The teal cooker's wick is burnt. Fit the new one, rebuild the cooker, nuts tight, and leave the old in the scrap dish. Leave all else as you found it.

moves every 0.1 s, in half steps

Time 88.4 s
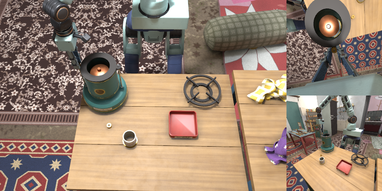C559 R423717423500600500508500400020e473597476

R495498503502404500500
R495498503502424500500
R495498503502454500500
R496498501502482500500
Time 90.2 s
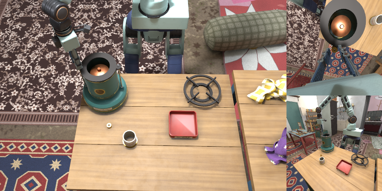C559 R422716423500600500547500412034e471597478

R500500500500598500500
R500500500502608500500
R500500500502608500500
R500500500500608502500
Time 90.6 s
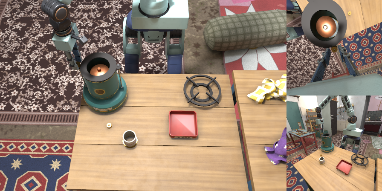C559 R422716423500600500471500404033e474597475

R500500500500608502500
R502500500500610500500
R500502500500610500500
R500500500500610500500
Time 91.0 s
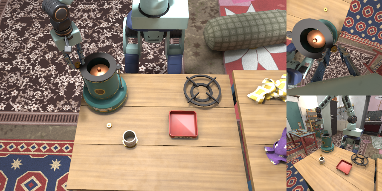C559 R422716423500600500409500458033e477597472

R500500498500608500500
R500500500500608500500
R500500500500610500500
R502500500500610500500
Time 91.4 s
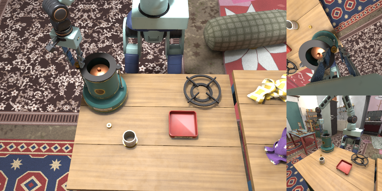C559 R422716423500600500408500538034e480597469

R502500500502608500500
R500500500502610500500
R500500498500608500500
R500500500500608500500
